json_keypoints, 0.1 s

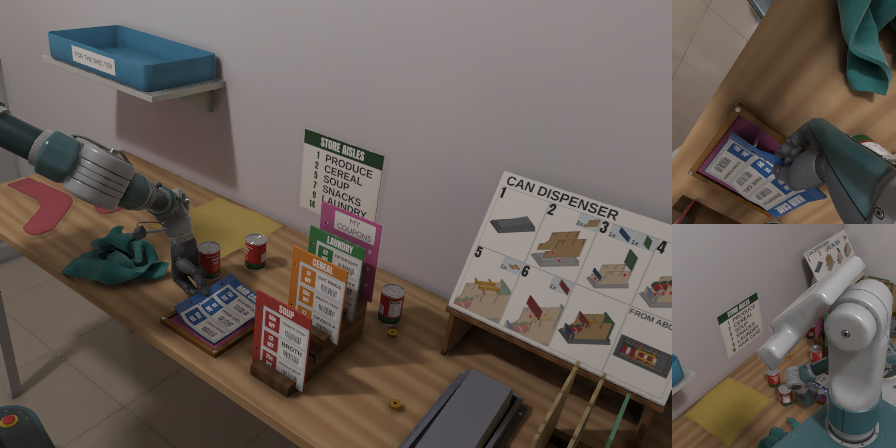R 495 -375 36, 18 -87 -47, -11 45 -89, 0, tips 16 36 124, 24 51 126, 6 48 124, -10 43 56, -22 41 51. Base. Camera -95 -1371 861, 63 62 -47, 74 -67 10
{"arm": {"points": [473.0, -270.6, 91.5, 495.8, -379.1, 44.5, 493.7, -370.0, 26.8], "thumb": [15.9, 36.1, 124.5], "index": [23.9, 51.1, 125.8], "middle": [6.0, 48.5, 124.0], "ring": [-10.2, 42.6, 55.9], "little": [-21.9, 41.4, 51.2]}, "base": [0.0, 0.0, 0.000]}

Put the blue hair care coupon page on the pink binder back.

{"arm": {"points": [472.7, -274.1, 94.1, 494.6, -380.2, 41.7, 492.2, -370.2, 24.4], "thumb": [14.9, 47.1, 120.5], "index": [22.9, 46.1, 123.8], "middle": [6.0, 50.5, 124.0], "ring": [-10.6, 42.1, 56.3], "little": [-21.2, 40.6, 52.1]}, "base": [0.0, 0.1, 0.000]}
